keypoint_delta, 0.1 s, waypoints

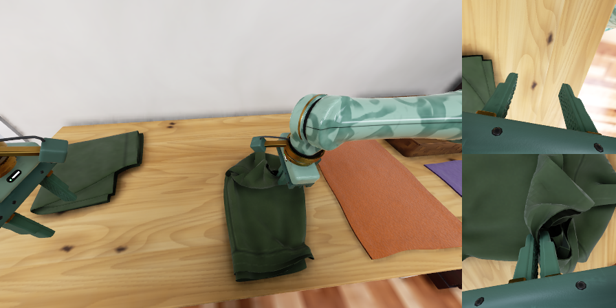R 132 351 254, -3 98 19, -10 -20 98, 5. L -311 284 130, -1 100 0, 7 0 -100, 55. Base. Head -6 46. Camera 1236, 0 72 70, 100 0 0

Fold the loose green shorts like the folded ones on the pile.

R500540450500499505500501495 L500500500499499500500499500 B500500500 E501497
